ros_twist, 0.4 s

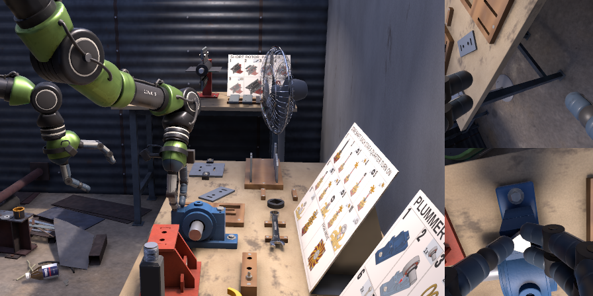R 460 57 909, 0 2 -100, 39 92 2, 6, tips 0 -13 146, 12 10 146, -12 11 147. L 282 244 938, 70 14 -70, -68 -19 -71, 80, tips 0 50 145, 12 -48 146, -12 -48 146. Base. Camera 288 -1049 1350, 24 93 -27, 97 -25 0

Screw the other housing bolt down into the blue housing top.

right_twist: {linear: {x: -0.003, y: 0.006, z: 0.000}, angular: {x: -0.02, y: -0.01, z: -2.25}}
right_gripper: {position: 0.000}
right_thumb: {thumb_x: 0.000, thumb_y: 0.002, thumb_z: 0.000}
right_index: {index_x: 0.000, index_y: 0.000, index_z: 0.000}
right_middle: {middle_x: 0.000, middle_y: 0.000, middle_z: 0.000}
left_twist: {linear: {x: 0.000, y: 0.000, z: 0.000}, angular: {x: 0.00, y: 0.00, z: 0.00}}
left_gripper: {position: 0.080}
left_thumb: {thumb_x: 0.000, thumb_y: 0.000, thumb_z: 0.000}
left_index: {index_x: 0.000, index_y: 0.000, index_z: 0.000}
left_middle: {middle_x: 0.000, middle_y: 0.000, middle_z: 0.000}
cmd_vel: {linear: {x: 0.000, y: 0.000}, angular: {z: 0.000}}
